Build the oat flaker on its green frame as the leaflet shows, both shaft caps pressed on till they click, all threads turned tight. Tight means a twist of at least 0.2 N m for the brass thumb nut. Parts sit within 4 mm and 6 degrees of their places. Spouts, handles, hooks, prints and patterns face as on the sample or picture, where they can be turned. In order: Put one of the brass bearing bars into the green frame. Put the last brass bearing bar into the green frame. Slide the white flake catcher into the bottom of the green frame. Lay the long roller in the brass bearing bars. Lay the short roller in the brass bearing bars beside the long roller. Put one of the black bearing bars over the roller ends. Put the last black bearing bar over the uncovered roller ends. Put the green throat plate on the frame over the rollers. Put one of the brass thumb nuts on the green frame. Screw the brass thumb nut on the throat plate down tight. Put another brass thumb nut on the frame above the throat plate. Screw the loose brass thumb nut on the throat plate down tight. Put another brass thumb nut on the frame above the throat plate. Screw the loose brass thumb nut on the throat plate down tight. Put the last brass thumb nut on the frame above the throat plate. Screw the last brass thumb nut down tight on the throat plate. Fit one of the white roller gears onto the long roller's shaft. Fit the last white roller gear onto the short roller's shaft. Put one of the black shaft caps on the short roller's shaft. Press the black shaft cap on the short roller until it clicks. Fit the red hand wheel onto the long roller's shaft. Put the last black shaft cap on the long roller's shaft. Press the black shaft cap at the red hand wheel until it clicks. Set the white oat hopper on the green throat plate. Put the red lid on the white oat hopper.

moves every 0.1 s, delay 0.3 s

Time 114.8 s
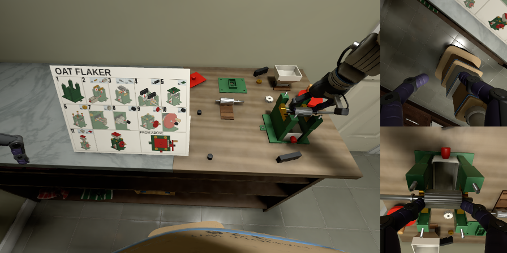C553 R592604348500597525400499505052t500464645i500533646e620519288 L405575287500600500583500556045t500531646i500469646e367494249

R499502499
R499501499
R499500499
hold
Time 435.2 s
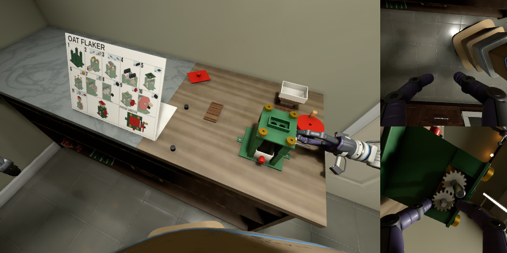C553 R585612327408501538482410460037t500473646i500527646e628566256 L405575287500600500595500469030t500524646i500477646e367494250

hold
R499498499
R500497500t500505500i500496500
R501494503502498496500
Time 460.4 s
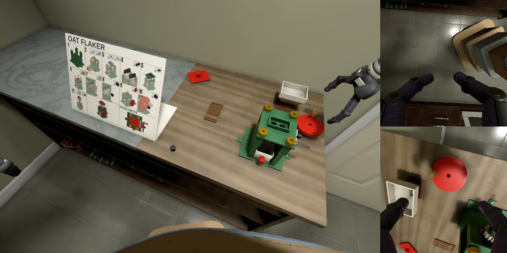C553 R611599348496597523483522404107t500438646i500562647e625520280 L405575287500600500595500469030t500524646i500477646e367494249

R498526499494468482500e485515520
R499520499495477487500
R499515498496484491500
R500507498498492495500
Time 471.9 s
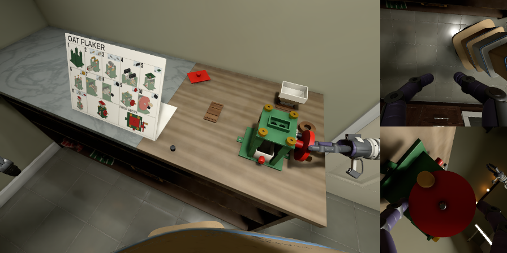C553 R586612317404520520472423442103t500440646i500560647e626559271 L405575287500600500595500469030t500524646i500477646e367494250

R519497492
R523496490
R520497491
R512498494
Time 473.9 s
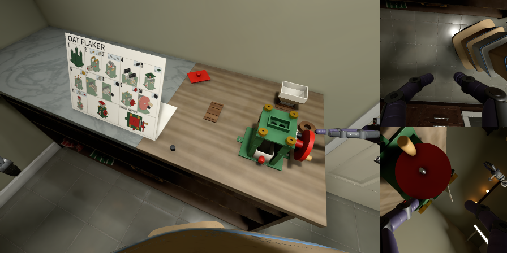C553 R590594322405526519467427440066t500455646i500537646e632549265 L405574287500600500595500469030t500524646i500477646e367494250

R459487546509496484500t500512500i500495500e482491537
R452492539509495483500t500511500i500497500e478494536
R445499524509494482500t500506499i500488497
R440506510508494481500t500503500i500499500
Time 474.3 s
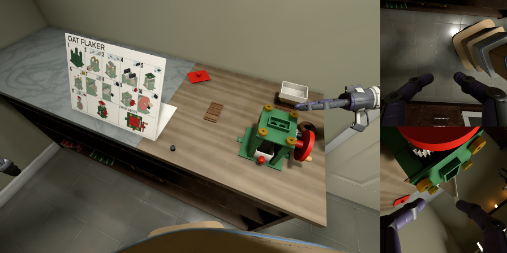C553 R578589340410541518459439432043t500466646i500525647e628547274 L405574287500600500595500469030t500524646i500477646e367494250

R438511496508493481500t500508498i500489497
R441515485508492481500t500502500i500505501
R443517480507491482500i500504501
R443518479506491482500t500497501e466502529
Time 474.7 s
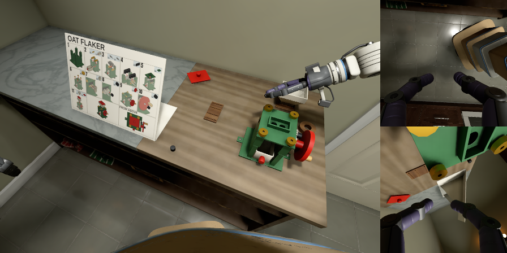C553 R556590352422561516452459422025t500476645i500517645e620546286 L405575287500600500595500469030t500524646i500477646e367494249

R443518479505490482500e458495533
R443518479505490483500e449490535
R442519478504490484500e442486533
R444518478503491485500e437484528
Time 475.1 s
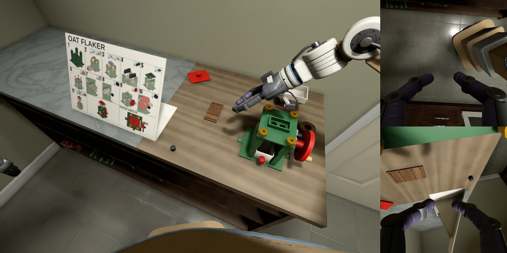C553 R532598346439578513455479413026t500478645i500521646e610548296 L405575287500600500595500469030t500524646i500477646e367494249

R444518478502491486500e428484523
R445519479502492488500e425486515
R452522481501493490500
R460525484501494492500
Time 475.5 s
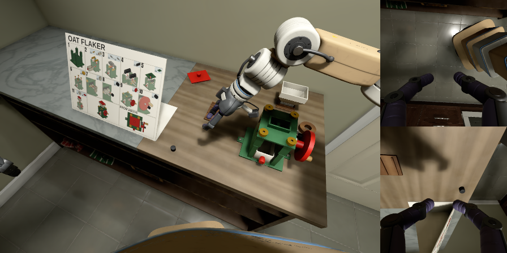C553 R509607337457590510464493407028t500477646i500521646e588543310 L406575287500600500595500469030t500524646i500477646e367494249

R476524489
R490520494501499499500
R499512497
R501504499
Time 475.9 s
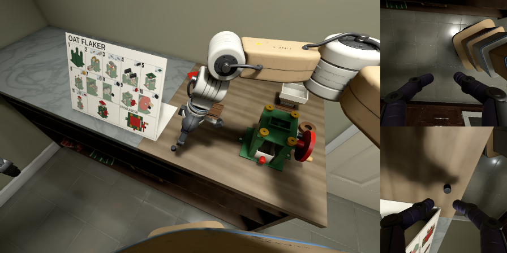C553 R489617330471595507474499403028t500477646i500522646e560541314 L406575287500600500595500469030t500524646i500477646e368494249

hold
hold
hold
hold
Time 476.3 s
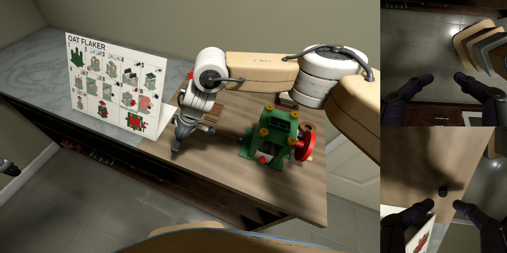C553 R486623329472596508475500403028t500477646i500522646e556544313 L406575287500600500595500469030t500524646i500477646e368494249

R502499499
R504499499
hold
hold
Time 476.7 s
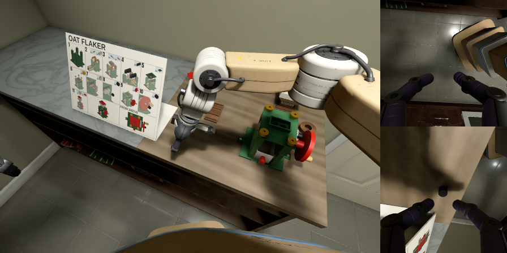C553 R486623329472596508475500403028t500477646i500522646e556544313 L406575287500600500595500469030t500524646i500477646e368494249

hold
hold
hold
R499508500
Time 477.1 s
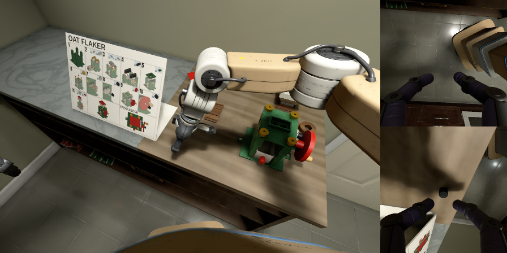C553 R486623329472596508475500403028t500477646i500522646e557544313 L406575287500600500595500469030t500524646i500477646e368494249

R496516501
R494521501
R494520501
R496518500
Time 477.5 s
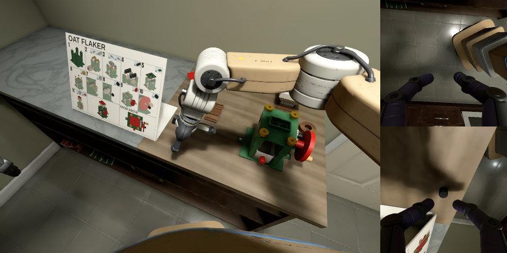C553 R485625330472596508475500403028t500477646i500522646e555546312 L406575287500600500595500469030t500524646i500477646e368494249

R497513500
R499506500
hold
hold
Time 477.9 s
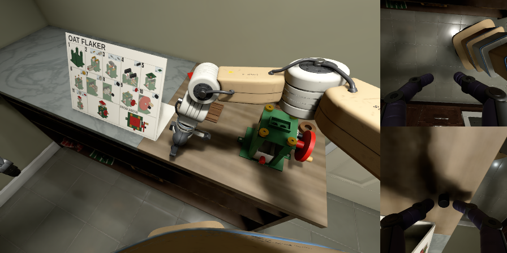C553 R483633330472596507475500403028t500477646i500522646e552550311 L406575287500600500595500469030t500524646i500477646e368494249

hold
hold
Rt500500501i500501501
hold
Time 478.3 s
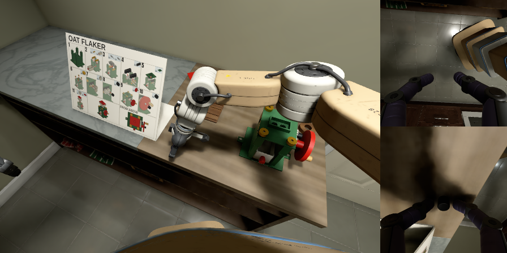C553 R482635331472596508475500403028t500478646i500521646e551551311 L406575287500600500595500469030t500524646i500477646e368494249

hold
hold
Rt500505500i500495500
hold
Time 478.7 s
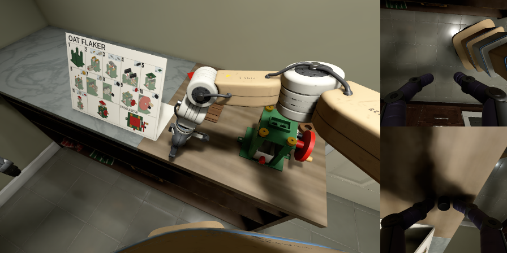C553 R482634331472596508475500403027t500478646i500522647e551551311 L406575287500600500595500469030t500524646i500477646e368494249

Rt500506500
Rt500506500i500495500
Rt500506500i500495500
Rt500506499i500495500
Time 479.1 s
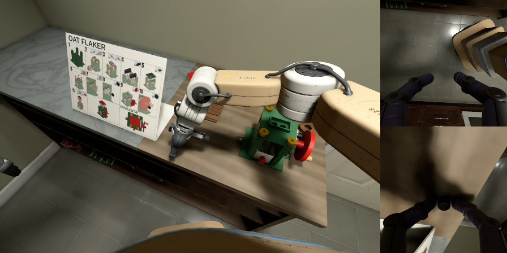C553 R482634331472596508475501403022t500481646i500519647e551551311 L406575287500600500595500469030t500524646i500477646e368494249

Rt500505498i500495498
R502501497499500500500t500509495i500487494
Rt500514493i500480490
R502501498t500515494i500480491
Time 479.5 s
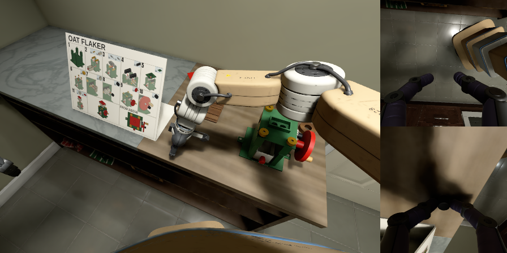C553 R482634331472596508475501403016t500484647i500516647e551551311 L406575287500600500595500469030t500524646i500477646e368494249

hold
Rt500513495
hold
hold
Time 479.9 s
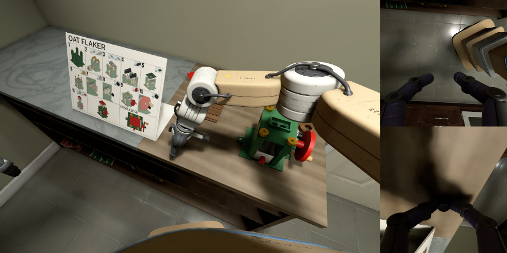C553 R482635331472596508475500403012t500486645i500514646e552551311 L406575287500600500595500469030t500524646i500477646e368494249

hold
R504489498499502501500
R509478499499506501500
R522466501498515503500t500511496i500484494
